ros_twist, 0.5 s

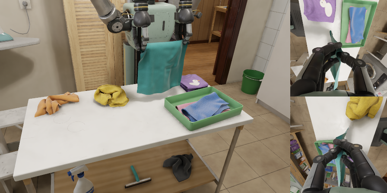R 500 -234 1092, 20 -1 -98, -98 0 -20, 0, tips 0 -2 144, 23 -5 144, 0 12 150, -23 -5 144. L 503 -23 1097, 17 -1 -99, 99 1 17, 0, tips 0 3 142, 23 0 144, 0 -12 148, -23 0 144. Base. Camera 1327 -592 1374, -78 36 -51, 40 92 3

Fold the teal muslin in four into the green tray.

right_twist: {linear: {x: 0.030, y: 0.000, z: -0.079}, angular: {x: 0.00, y: 0.06, z: 0.00}}
right_gripper: {position: 0.000}
right_thumb: {thumb_x: 0.000, thumb_y: 0.000, thumb_z: 0.000}
right_index: {index_x: 0.000, index_y: 0.000, index_z: 0.000}
right_middle: {middle_x: 0.000, middle_y: 0.000, middle_z: 0.000}
right_ring: {ring_x: 0.000, ring_y: 0.000, ring_z: 0.000}
left_twist: {linear: {x: 0.031, y: 0.001, z: -0.063}, angular: {x: 0.00, y: 0.06, z: 0.00}}
left_gripper: {position: 0.000}
left_thumb: {thumb_x: 0.000, thumb_y: 0.000, thumb_z: 0.000}
left_index: {index_x: 0.000, index_y: 0.000, index_z: 0.000}
left_middle: {middle_x: 0.000, middle_y: 0.000, middle_z: 0.000}
left_ring: {ring_x: 0.000, ring_y: 0.000, ring_z: 0.000}
cmd_vel: {linear: {x: 0.000, y: 0.000}, angular: {z: 0.000}}
